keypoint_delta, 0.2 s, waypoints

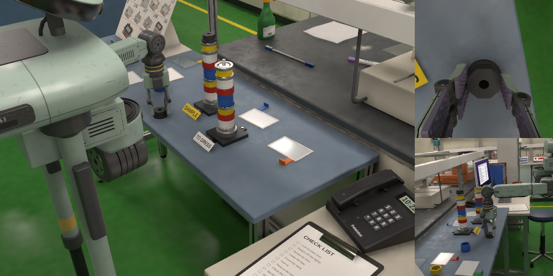R -213 814 1495, 0 100 0, -97 0 -26, 40. Base. Camera 843, -3 53 84, 100 6 0

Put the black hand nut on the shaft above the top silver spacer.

R502477498497500499505500501 B500500500
